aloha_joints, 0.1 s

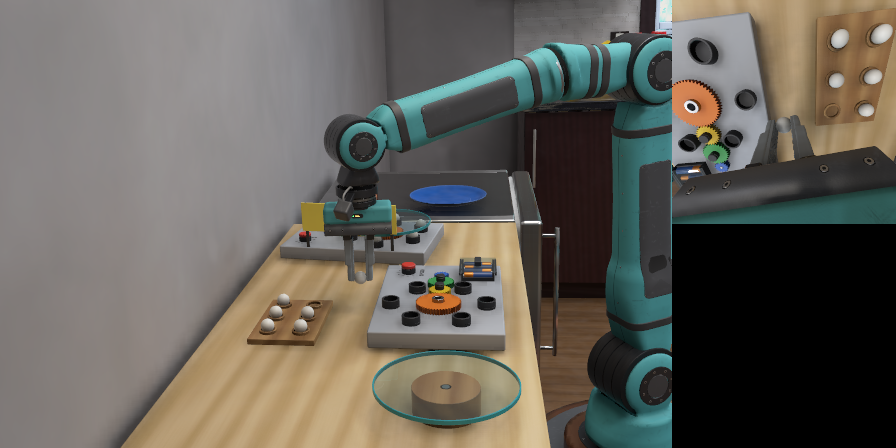R joints -36 -3 106 0 77 110, 518 326 937, 1 0 -100, 96 27 1, 19. Camera 142 1534 1392, 31 -91 -28, -95 -31 -6
[-0.621, -0.055, 1.842, -0.003, 1.347, 1.923, 0.18]

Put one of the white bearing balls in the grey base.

[-0.718, -0.164, 1.946, 0.001, 1.357, 2.018, 0.00]
